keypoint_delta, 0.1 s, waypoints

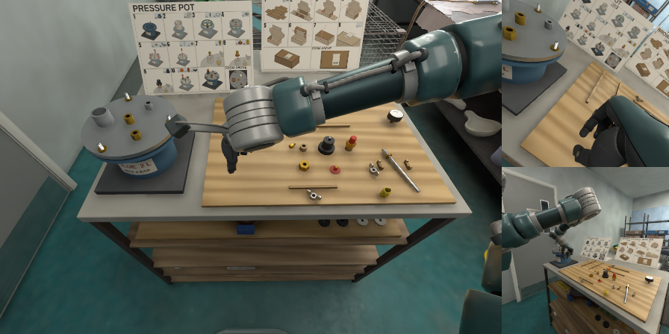R -45 400 327, -11 99 -6, -11 5 99, 5, tips 16 31 124, 16 59 125, 6 44 74, -10 40 66, -21 39 59. Base. Head 0 52. Camera 539, 0 79 62, 100 0 0

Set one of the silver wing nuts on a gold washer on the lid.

R524508496502500508507500497t501519494i503484494m500500497r500500497l500500499 B500499500 E501500
